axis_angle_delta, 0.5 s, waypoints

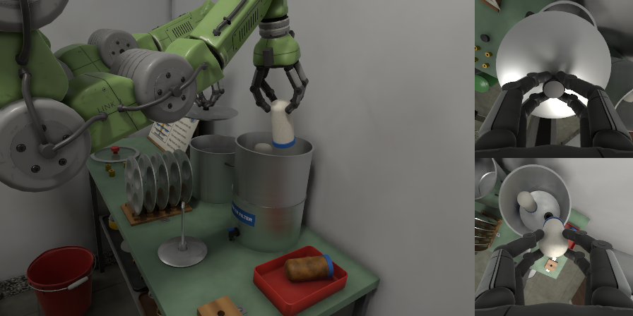R 570 -74 1184, 30 6 -95, 48 -87 10, 27, tips 19 -22 145, 18 21 146, -18 24 146, -18 -25 146. L 579 290 1112, 0 0 -100, 50 -87 0, 6, tips 19 10 145, 18 -12 145, -18 -13 145, -18 13 145. Base. Camera 96 -605 1319, 53 77 -36, 83 -55 6

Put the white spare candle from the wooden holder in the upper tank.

right position: 5.5 3.2 -6.3; rotation: -0.26 0.72 0.65 19.7; gripper: 1.2; thumb: -0.1 2.7 -1.2; index: 0.0 -3.9 -2.2; middle: 0.0 -4.0 -2.1; ring: 0.0 4.2 -2.2
left position: 0.0 0.0 0.1; rotation: -0.96 0.27 0.04 0.1; gripper: 0.0; thumb: -0.4 -2.4 -1.4; index: 1.0 3.5 -2.3; middle: 1.0 3.7 -2.6; ring: 1.0 -3.7 -2.5
base: 0.0 0.0 0.0
